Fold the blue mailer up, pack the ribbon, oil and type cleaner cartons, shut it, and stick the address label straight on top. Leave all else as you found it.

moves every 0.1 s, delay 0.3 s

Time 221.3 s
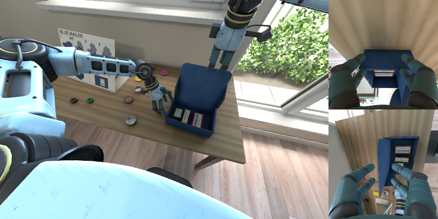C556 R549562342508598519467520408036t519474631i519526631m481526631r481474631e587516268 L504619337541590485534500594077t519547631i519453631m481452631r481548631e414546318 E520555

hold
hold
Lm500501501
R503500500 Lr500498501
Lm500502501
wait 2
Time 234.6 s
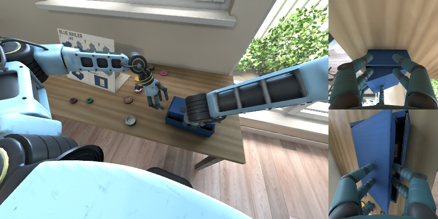C556 R533612317515589542470545416035t519474631i519525631m481525631r481474631e580516271 L495610338540591488533498594034t519524631i519474632m481472631r481527631e404544310 E520555

R500505496479500508500t500506499i500491498m500491498r500510498 L476488517521494504500t500499500i500502500m500502500r500499500
R500507497479500508500m500490498r500510498 L478493524522494504500
R500508497481500508500t500505499i500491498m500490498r500510498 L479496527522494503500t500503501i500497501
R500510498484500506500t500504499i500492498m500491498r500509498 L480497528522494503500
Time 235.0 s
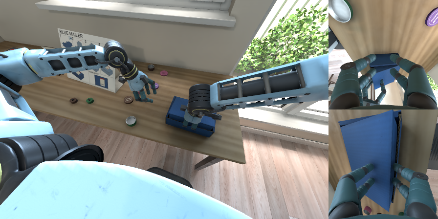C556 R533614316508597522467523408036t519474630i519526631m481526631r481473631e586521272 L481600342537592512527477593022t519519630i519481630m481479630r481520630e394547299 E520555

R500510499489500505500t500503500i500494499r500506499 L480498528522494503500
Ri500498500m500497499r500503500 L480498528522493504500
R500499499t500495502i500508502m500508502r500492502 L480498528522493504500
R500490499499500500500t500494501i500510502m500511502 L480498527522493503500
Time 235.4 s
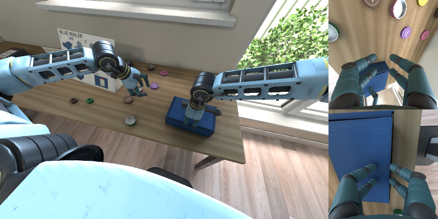C556 R533617315501600502466502406023t519479630i519518629m481518629r481482629e589528274 L474599352532587538522454586027t519522631i519478631m481478631r481522631e390551293 E520555

R501485499500499500500t500493502m500509502 L483498524519495503500
R502487499t500497500i500504500 L489499514512497502500
Rt500500499i500501500m500501500r500499500
Rt500501499 L500500500502499500500
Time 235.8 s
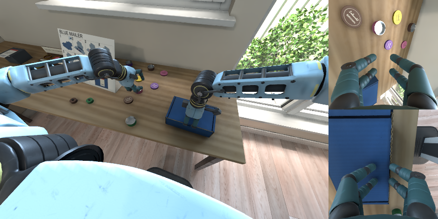C556 R533616315500600500466500406034t519475631i519524631m481524631r481476631e589528274 L467598361526577558518437575028t519522631i519478631m481478631r481522631e387554290 E520555

Rt500501500
hold
L500499498
hold
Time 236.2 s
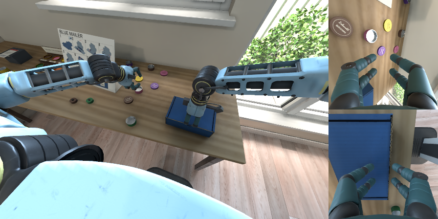C556 R533613315500600500467500406037t519474631i519526631m481526631r481474631e590527273 L465598364524573565517431571028t519522631i519478631m481478631r481522631e387554289 E520555

hold
R501497498 L500499500501500500500
R506487496501496500500 L495499506507498501500
R512475493502492499500 L490498512513497502500
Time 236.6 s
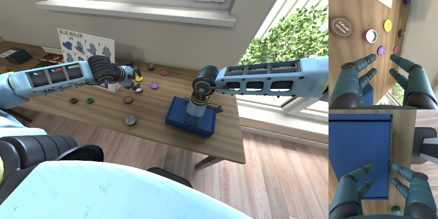C556 R533613315500600500467500406037t519474631i519526631m481526631r481474631e590527273 L465598364524573565517431571028t519522631i519478631m481478631r481522631e387554289 E520555

R520469490503486498500 L491498510512497502500
R525470489504482498500 L495497505
R528477488504479497500
R530483489504478497500
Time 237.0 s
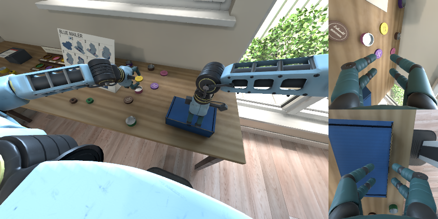C556 R538605313501600503478503403037t519474631i519526631m481526631r481474631e594524269 L463598368521565573517424563028t519522631i519478631m481478631r481522631e386555288 E520555

R530490488504478497500
R530493488504478497500
R529495488504478497500
R530496489504478497500
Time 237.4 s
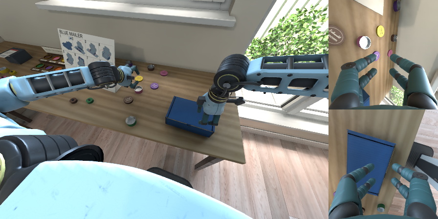C556 R547600309502600509504509400037t519474631i519526631m481526631r481474631e603522260 L462598368520564574517424562028t519522631i519478631m481478631r481522631e386555287 E520555

R530497489504478497500
R530497489504479497500
R530497488504479497500e520507469
R530497488504479497500
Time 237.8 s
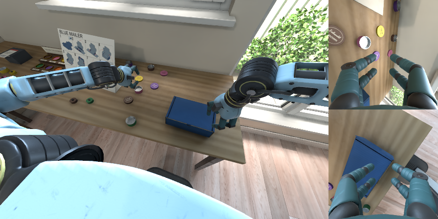C556 R556598306503599514527513405037t519474631i519526631m481526631r481474631e611524251 L462598368520564574517424562028t519522631i519478631m481478631r481522631e386556287 E520555

R529497488504478497500
R529497489504478497500
R529496489504478497500
R530497489504478497500
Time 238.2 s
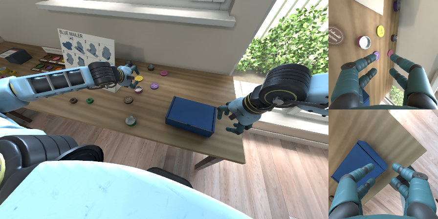C556 R567598303501598519551516415037t519474631i519526631m481526631r481474631e619527239 L462598368520564574517424562028t519522631i519478631m481478631r481522631e386556287 E520555

R530497488504478497500
R530497488504478497500
R529496487504478497500
R528497486504479497500
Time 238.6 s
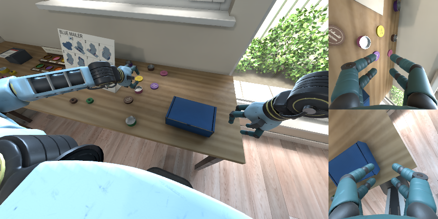C556 R577596299499597524572518433037t519474631i519526631m481526631r481474631e625534226 L462598368520564574517424562028t519522631i519478631m481478631r481522631e386556288 E520555

R526497486504480497500
R523498486504482497500
R517498490503486498500
R510498493501491498500
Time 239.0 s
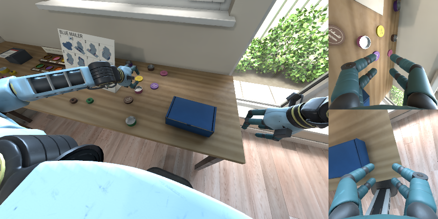C556 R588595295494596529588518457037t519474631i519526631m481526631r481474631e627544213 L462598368520564574517424562028t519522631i519478631m481478631r481522631e386556288 E520555

R505499497500496499500
hold
R500500499
hold
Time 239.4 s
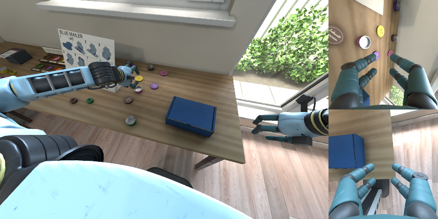C556 R591595293493595530593518467037t519474631i519526631m481526631r481474631e627548207 L462598368520564574517424562028t519522631i519478631m481478631r481522631e386555288 E520555

hold
hold
hold
R498499499 L499499498
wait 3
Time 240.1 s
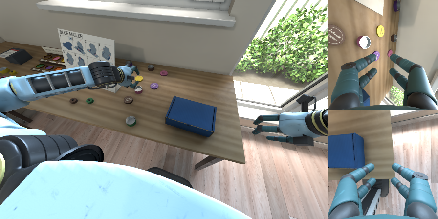C556 R591595292493595530593517467037t519474631i519526631m481526631r481474631e627548206 L462598368520564574517424562028t519522631i519478631m481478631r481522631e386556288 E520555

R500499499
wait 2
B500503500
B500507500
B499513500
B499519500
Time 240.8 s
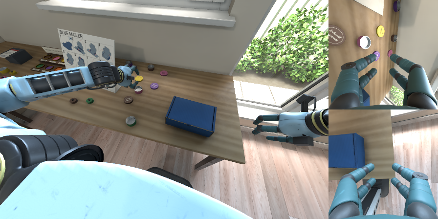C556 R591595292493595530593518467037t519474631i519526631m481526631r481474631e626548207 L462597368520564574517424562028t519522631i519478631m481478631r481522631e386556288 E520555

R498499499 B499526500
B499531500
B498536501
B497540501
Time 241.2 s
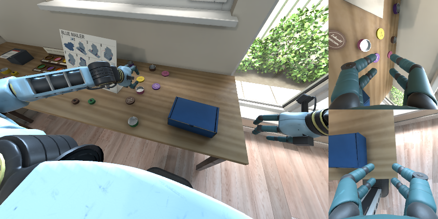C556 R591595292493595530593518467037t519474631i519526631m481526631r481474631e626548207 L462597368520564574517424562028t519522631i519478631m481478631r481522631e385556288 E520555

B497545500
B498550500
B498554500
B497558501
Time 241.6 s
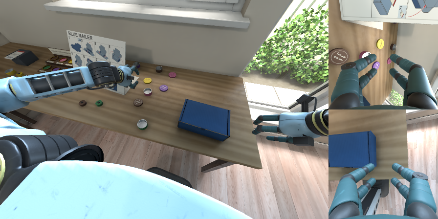C556 R591595292493595530593518467037t519474631i519526631m481526631r481474631e626548207 L462597368520564574517424562028t519522631i519478631m481478631r481522631e385556288 E520555

B497562501
B497565501
B496568500
L499500500 B496570500
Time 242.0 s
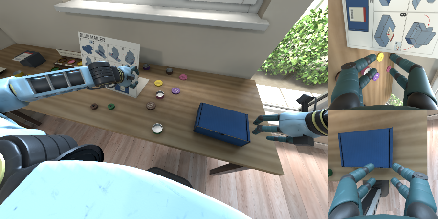C556 R591595292493595530593518467037t519474631i519526631m481526631r481474631e626548206 L462597368520564574517424562028t519522631i519478631m481478631r481522631e385556287 E520555

B496572500
B497574501
B496576501
B496577501
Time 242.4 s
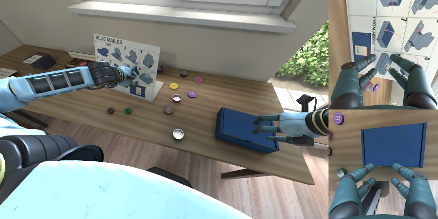C556 R591595292493595530593518467037t519474631i519526631m481526631r481474631e623548208 L462597368520564574517424562028t519522631i519478631m481478631r481522631e382556289 E520555

B496577500
B496576500
B496576501
B496575501
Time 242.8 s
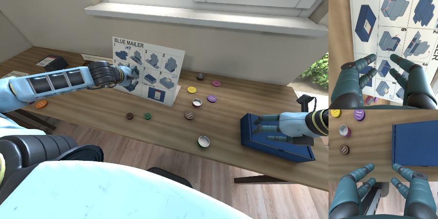C556 R591595292493595530593517467037t519474631i519526631m481526631r481474631e623548208 L462598368520564574517424562028t519522631i519478631m481478631r481522631e382556289 E520555

B496574501
B496572500
B497570501
B497567500
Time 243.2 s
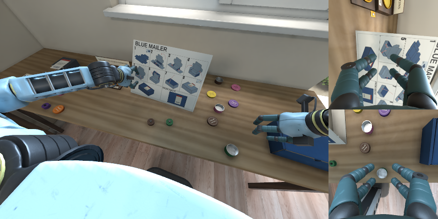C556 R591595292493595530593517467037t519474631i519526631m481526631r481474631e623548208 L462598368520564574517424562028t519522631i519478631m481478631r481522631e382556288 E520555

B497564501
B497561500
B497558501
B497554500
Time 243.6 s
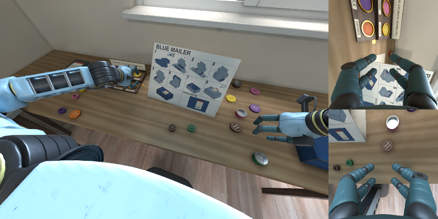C556 R591595292493595530593517467037t519474631i519526631m481526631r481474631e624548207 L462598368520564574517424562028t519522631i519478631m481478631r481522631e383556288 E520555

B497549501
B498544500
B498539500
B498535500
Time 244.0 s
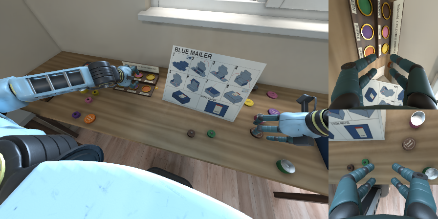C556 R591595292493595530593517467037t519474631i519526631m481526631r481474631e627548206 L462598368520564574517424562028t519522631i519478631m481478631r481522631e386556287 E520555

B498530500
B499524500
B499518500
B500512501
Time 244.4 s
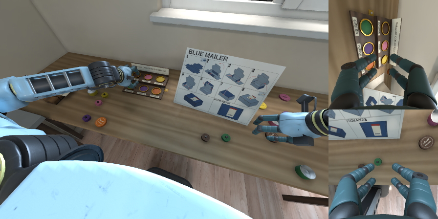C556 R591595292493595530593517467037t519474631i519526631m481526631r481474631e626548207 L462598368520564574517424562028t519522631i519478631m481478631r481522631e385556288 E520555

B500507500
hold
hold
hold
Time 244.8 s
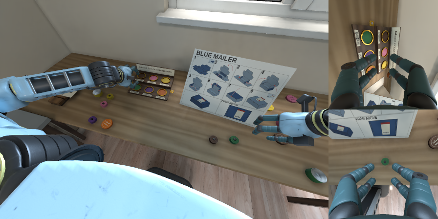C556 R591595292493595530593517467037t519474631i519526631m481526631r481474631e627548206 L462598368520564574517424562028t519522631i519478631m481478631r481522631e386556287 E520555

hold
hold
Rt500505500i500495500m500495500r500505500 L474503504
L449507509
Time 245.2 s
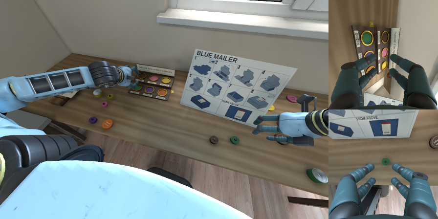C556 R591595292493595530593518467037t519474631i519526631m481526631r481474631e627548207 L462597368520564574517424562028t519522631i519478631m481478631r481522631e386556288 E520555

Rt500505500m500495500 L428509512
Rt500501500m500498500r500501500 L424510513e489519452
Rt500506499i500492498m500492498r500508498 L423510513
Rt500502500i500497500m500498500r500502500 L425510514
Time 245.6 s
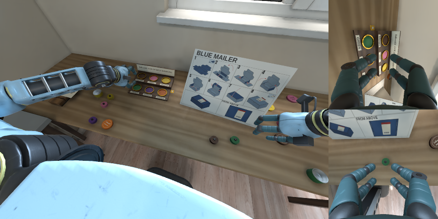C556 R591595292493595530593518467028t519478631i519522631m481522631r481478631e627548206 L449599370521565573517424562028t519522631i519478631m481478631r481522631e382560277 E520555

Rt500506498i500492498m500492498r500508498 L424510513
Rt500499500i500501501m500501501r500499501 L424509513e499503485
L424509513e500504492
L427512513e501506501
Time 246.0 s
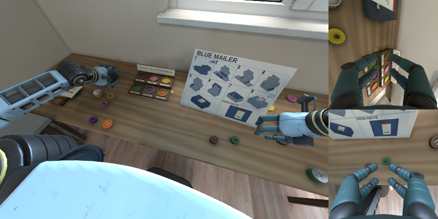C556 R591595292493595530593518467020t519482631i519518630m481518630r481482630e627548207 L426603375521565573517424562028t519522631i519478631m481478631r481522631e381563265 E520555

Rt500499501 L442520515
L459528516
Rm500501500r500499500 L477526513
L487518508
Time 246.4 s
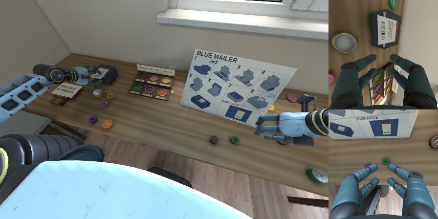C556 R591595292493595530593518467021t519481631i519518631m481518631r481482631e627548207 L400607380521564574516424562028t519522631i519478631m481478631r481522631e381565264 E520555

L495508503500499501500
hold
hold
hold
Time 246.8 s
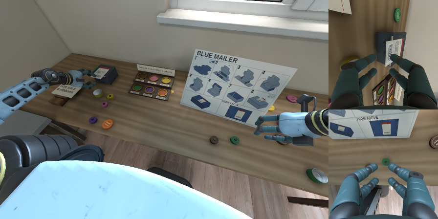C556 R591595292493595530593517467022t519481631i519519631m481519631r481481631e627548206 L391615384520564574516423562028t519522631i519478631m481478631r481522631e381564268 E520555

hold
hold
L501499499
L502499499
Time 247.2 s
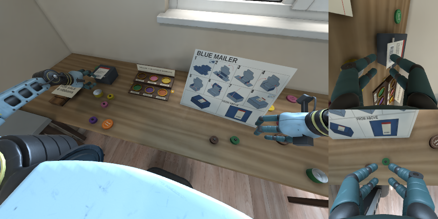C556 R591595292493595530593517467022t519481631i519519631m481519631r481481631e627548207 L391616384520565574516424562028t519522631i519478631m481478631r481522631e381564269 E520555

hold
hold
hold
L501501508500501500500t500499500m500501500r500499500
L501503517t500495499i500508498m500508498r500492498
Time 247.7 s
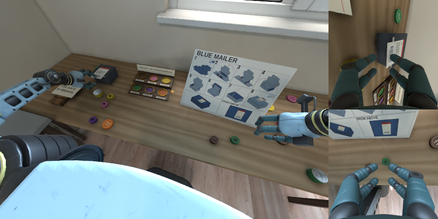C556 R591595292493595530593517467022t519481631i519519631m481519631r481481631e627548207 L392616384520565574516424562028t519522631i519478631m481478631r481522631e381564269 E520555

L503503522t500497500i500503500m500503500r500497500
L503503521t500494498i500510497m500510497r500491497e505488526
L504503518t500501501i500499501m500499501r500501501e505488523
L504503515t500501501e505489521
L504502510t500502501
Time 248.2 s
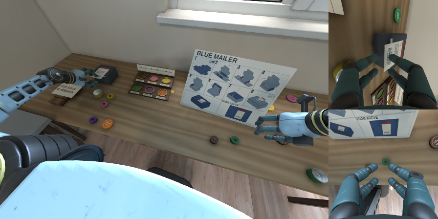C556 R591595292493595530593517467022t519481631i519519631m481519631r481481631e627548206 L392617390521565573517424562020t519519631i519482630m481482630r481518630e382562276 E520555

hold
hold
hold
hold
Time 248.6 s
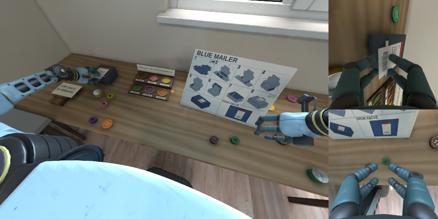C556 R591595292493595530593517467022t519481631i519519631m481519631r481481631e627548206 L393618395521565573517424562021t519519631i519482631m481482631r481518631e384558282 E520555

hold
hold
R501500499
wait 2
Lt500495500i500505500m500505500r500495500
hold
Lt500495500i500505500m500506500r500495500
Lt500495500i500505500m500506500r500495500
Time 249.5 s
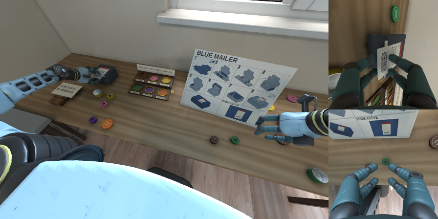C556 R591595292493595530593517467022t519481631i519519631m481519631r481481631e627548206 L393618395520565574517424562021t519519631i519481631m481481631r481519631e384558282 E520555

Lt500495500i500505500m500506500r500495500
Lt500495500i500505500m500506500r500495500
Lt500495500i500505500m500506500r500495500
Lt500495500i500505500m500505500r500495500
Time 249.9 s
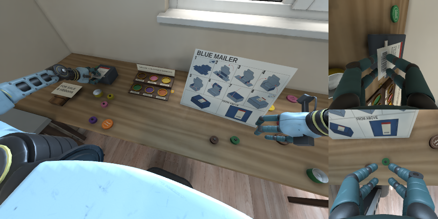C556 R591595292493595530593517467022t519481631i519519631m481519631r481481631e627548206 L393618395520565574517424562009t519512631i519487631m481488631r481513631e384558282 E520555

Lt500500499i500505500m500501500r500500499
Lt500495497i500506497m500507496r500494497
Lt500491496i500511494m500513493r500488494
Lt500488495i500514492m500516491r500483492
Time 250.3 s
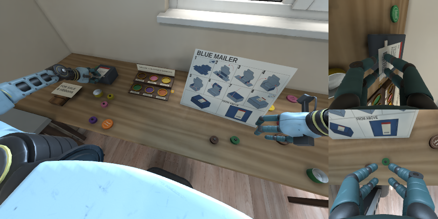C556 R591595292493595530593517467022t519481631i519519631m481519631r481481631e627548207 L393617395520564574517424562001t519509632i519492632m481492632r481509632e384558282 E520555

hold
Lm500514493
hold
hold
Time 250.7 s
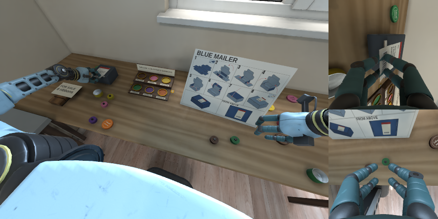C556 R591595292493595530593517467022t519481631i519519631m481519631r481481631e627548206 L393617395520564574517423562000t519508631i519494630m481494630r481508630e384558282 E520555

L499497497
L499493496
L498488493
R501499498 L498483490
L498478488
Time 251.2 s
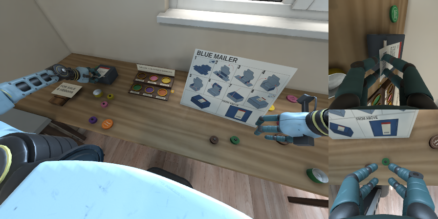C556 R591595292493595530593517467022t519481631i519519631m481519631r481481631e627548206 L393617395520564574517423562000t519507631i519495630m481495630r481507630e384558281 E520555

L498474489
L498469490
L499462490
R501500499 L506458489
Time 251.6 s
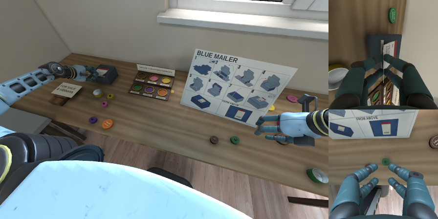C556 R591594292493595530593517467022t519481631i519519631m481519631r481481631e627549206 L393611393520565574517424562000t519507630i519495630m481496630r481507630e382559277 E520555

L516458488501501500500e498504488
L533467484
R501500499 L547478481
R501500499 L557488477500501500500
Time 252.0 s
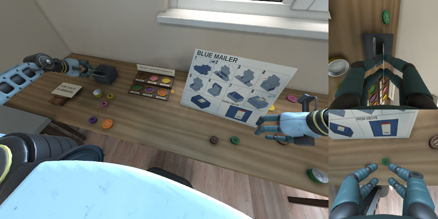C556 R591595292493595530593517467022t519481631i519519631m481519631r481481631e627549206 L394597389520565574517424562000t519507630i519495630m481496630r481507630e381560272 E520555

L561493476e499502492
R501500499 L562495476500502499500
L563495476
L563495477
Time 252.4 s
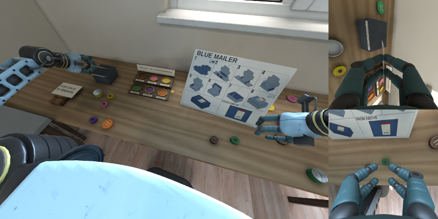C556 R592595292493595530593517467022t519481631i519519631m481519631r481481631e627549206 L409591383520564574518423562000t519507630i519495630m481496630r481507630e381560267 E520555

R501500499 L564495477499502500500
L564496479
L564496481500502500500
L564496484500502499500t500490495i500511494m500511494
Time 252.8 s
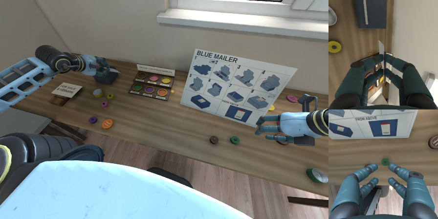C556 R592595292493595530593517467022t519481631i519519631m481519631r481481631e627549206 L430589375521564574518423561000t519507630i519495630m481496630r481507630e381560269 E520555

R501499499 L564495487
L565495490
L565496492
L565496490500502500500e531483554
